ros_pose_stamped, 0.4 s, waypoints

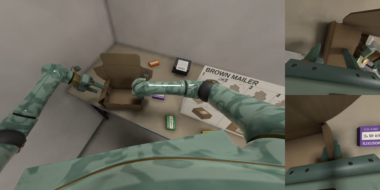R 475 -70 801, 39 -10 -91, -23 -97 0, 9. L 504 192 880, 3 -57 -82, -18 -81 56, 67. Base. Camera 132 -12 1359, 51 -9 -85, -17 -98 0
right_pose: {position: {x: 0.4754, y: -0.0702, z: 0.8008}, orientation: {x: 0.972, y: -0.113, z: 0.206, w: 0.025}}
right_gripper: {position: 0.0093}
left_pose: {position: {x: 0.5045, y: 0.1918, z: 0.8803}, orientation: {x: 0.951, y: -0.080, z: 0.043, w: 0.297}}
left_gripper: {position: 0.0670}
base: {forward: 0.0000, left: 0.0000, turn_left: 0.000}

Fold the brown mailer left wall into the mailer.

right_pose: {position: {x: 0.4756, y: -0.0696, z: 0.7965}, orientation: {x: 0.972, y: -0.112, z: 0.205, w: 0.025}}
right_gripper: {position: 0.0063}
left_pose: {position: {x: 0.5053, y: 0.1547, z: 0.8671}, orientation: {x: 0.945, y: -0.071, z: 0.075, w: 0.309}}
left_gripper: {position: 0.0580}
base: {forward: 0.0000, left: -0.0001, turn_left: 0.000}
